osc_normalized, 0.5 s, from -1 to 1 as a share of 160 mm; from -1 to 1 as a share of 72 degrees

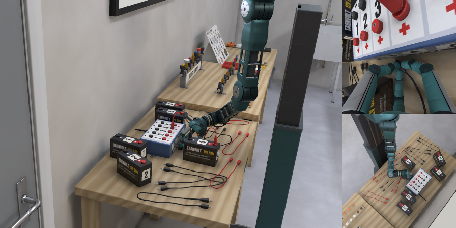R 332 6 17, 48 48 -74, -52 -52 -68, 7, tips 0 -7 151, 13 7 151, -12 7 151. Base. Camera -56 1632 888, 25 -89 -39, -95 -30 6

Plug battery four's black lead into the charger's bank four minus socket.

[0.001, 0.002, 0.144, 0.000, 0.000, 0.000, 1.00, 0.000, -0.013, 0.011, -0.009, -0.003, 0.000, 0.009, 0.004, 0.000, 0.000, 0.000, 0.000]
